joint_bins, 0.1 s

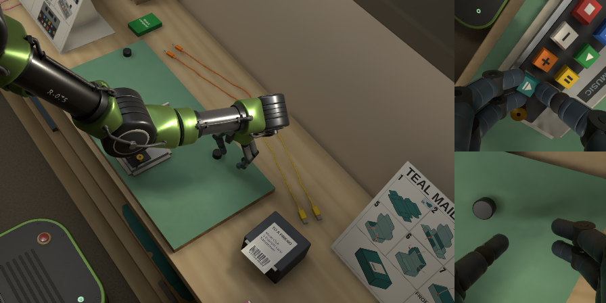R joints 13 28 52 34 -101 59, 587 -275 92, 0 0 -100, 32 -95 0, 40, tips 0 -29 146, 12 28 147, -12 28 147. L joints -57 11 72 -44 -88 -87, 388 -96 69, 2 9 -100, 84 54 7, 8, tips 0 13 145, 12 -14 146, -12 -11 146. Torso joints 804. Base. Camera -6 -851 1215, 42 42 -80, 80 -60 10

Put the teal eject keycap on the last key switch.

128 128 128 128 128 128 81 128 128 128 128 128 128 128 128 128 128 128 127 128 129 129 0 128 128 128 128 128 128 128 128 128 128 128 128 128
